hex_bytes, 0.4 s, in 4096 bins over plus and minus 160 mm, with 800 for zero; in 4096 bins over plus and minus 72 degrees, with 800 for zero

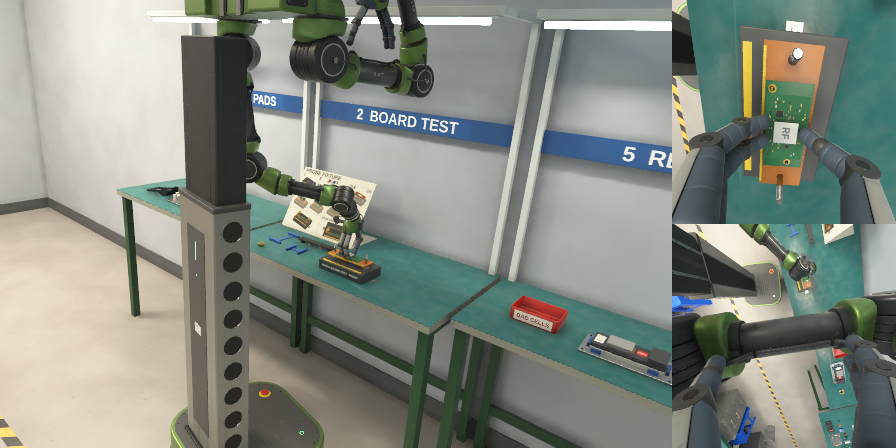R 95 -48 1479, 0 100 0, 79 0 62, 126, tips 0 -75 146, 12 74 147, -12 74 147. L 98 693 1725, -1 100 0, 64 0 77, 32, tips 0 25 145, 12 -24 146, -12 -24 146. Base. Camera 1572, 2 32 95, 100 -6 0

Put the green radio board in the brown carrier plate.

8008008008008008000008008008008008008008008008008017FF807800800800B768008B1825800777817800777816800800800
